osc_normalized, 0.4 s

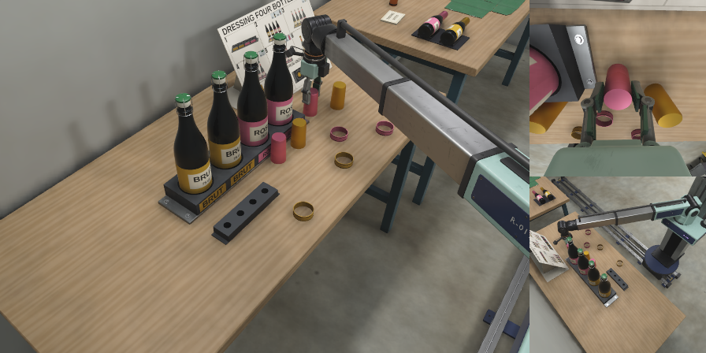R 911 -472 67, 0 0 -100, 0 -100 0, 43. Camera 263 581 911, 44 -56 -70, -78 -62 0

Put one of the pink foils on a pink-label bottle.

[0.004, 0.003, 0.115, 0.000, 0.000, 0.000, 0.19]
